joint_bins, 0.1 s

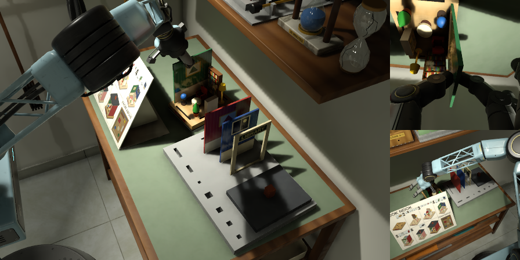R joints 24 51 70 103 -78 45 -25, 780 314 205, 44 22 -87, -27 96 10, 2, tips 0 -14 175, 30 96 176, 0 12 179, -30 94 176. Torso joints 465. Base. Camera 374 -699 973, 28 64 -71, 92 -40 0

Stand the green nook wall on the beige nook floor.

128 128 128 128 128 128 128 9 128 127 128 128 129 127 128 130 128 128 130 127 128 128 128 128
